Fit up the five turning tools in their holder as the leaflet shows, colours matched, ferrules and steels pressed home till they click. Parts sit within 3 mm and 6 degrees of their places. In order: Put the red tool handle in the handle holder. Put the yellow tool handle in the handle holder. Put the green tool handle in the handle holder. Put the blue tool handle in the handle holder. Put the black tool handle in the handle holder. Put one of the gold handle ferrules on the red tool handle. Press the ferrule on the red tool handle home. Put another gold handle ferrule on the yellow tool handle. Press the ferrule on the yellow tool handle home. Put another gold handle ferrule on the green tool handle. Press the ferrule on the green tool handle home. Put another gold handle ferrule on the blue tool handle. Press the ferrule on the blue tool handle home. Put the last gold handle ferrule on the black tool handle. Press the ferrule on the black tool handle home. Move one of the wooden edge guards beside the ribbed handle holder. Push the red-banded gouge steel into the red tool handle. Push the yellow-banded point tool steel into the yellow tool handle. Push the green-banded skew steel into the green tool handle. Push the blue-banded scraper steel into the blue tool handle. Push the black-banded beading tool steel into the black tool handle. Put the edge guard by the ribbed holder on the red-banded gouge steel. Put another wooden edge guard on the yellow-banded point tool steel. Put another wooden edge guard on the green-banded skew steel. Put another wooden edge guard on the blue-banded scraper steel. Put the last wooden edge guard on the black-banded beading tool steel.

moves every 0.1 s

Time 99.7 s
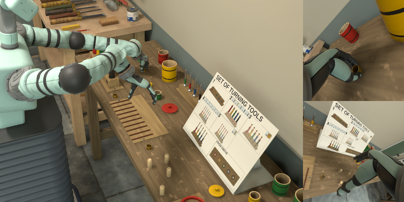C536 R489722562500600500596500473080t513490603i518589604m503590605e440659499 L488784720500600500458500409016t513475604i520446605m505447605e406723687

L492474500500502500500
L481466503500504500500e475493536
L469461506500505500500e465491544
L462461507499505500500e461491542
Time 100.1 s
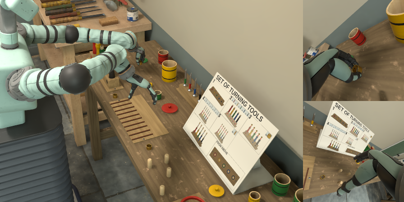C536 R490722562500600500596500473080t513490603i518589604m503590605e440659499 L483773721500600501454501411016t513475604i520446605m505447605e394720703

L459464507499506501500e460490536
L457467508499506501500e460487531
L456467508499506501500
L456469508499506501500
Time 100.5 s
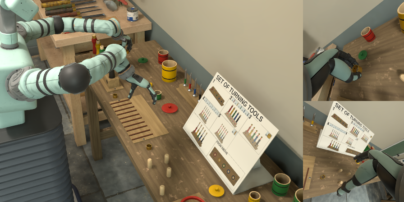C536 R489722562500600500596500473080t513490603i518589604m503590605e440659499 L463756725501600501446501416016t513475604i520446605m505447605e375715718

L455470508499505501500
L454471508499505501500
L453472509500506501500
L454474509499506501500
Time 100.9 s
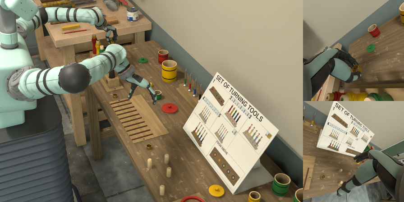C536 R489722562500600500596500473080t513490603i518589604m503590605e441659499 L443744729501600501439502421016t513475604i520446605m505447605e354705726

L456477508499506501500
L465484506499506501500
L475491504499506501500
L487496502
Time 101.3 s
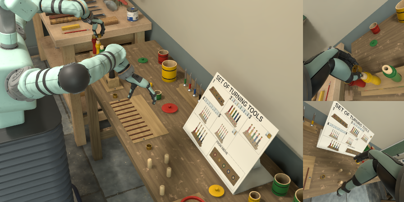C536 R489721562500600500596500473080t513490603i518589604m503590605e441659500 L428737732501600500431501427016t513475604i520446605m505447605e337694727

hold
L499499500
hold
hold
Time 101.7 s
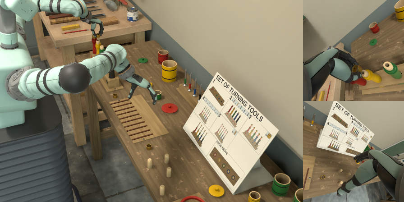C536 R490722562500600500596500473080t513490603i518589604m503590605e441659500 L427737732500600500431500428016t513475604i520446605m505447605e336693726

L498500499
L498502499
L499504499
L499504499
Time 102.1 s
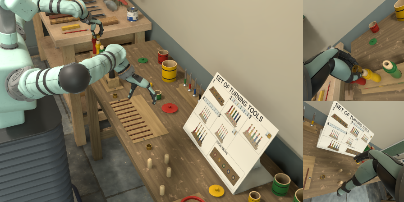C536 R489721562500600500596500473080t513490603i518589604m503590605e441659500 L427739732500600500431500428016t513475604i520446605m505447605e336694726

L499504499
L498504499
L498503499
L499503499
